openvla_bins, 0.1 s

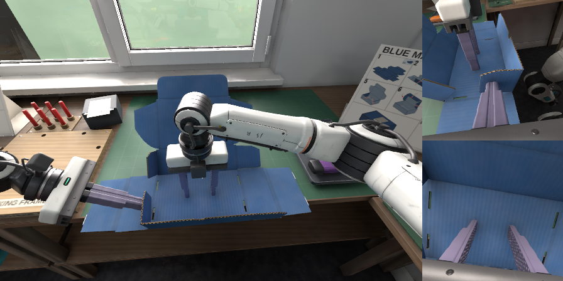R -30 139 514, 0 72 69, 99 -7 8, 60. L -172 151 445, 82 37 44, 9 68 -73, 0. Base. Head -5 43. Camera 1228, 0 -73 -69

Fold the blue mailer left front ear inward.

128 128 128 128 128 128 120 141 133 128 128 128 128 0 128 128 128 128 128
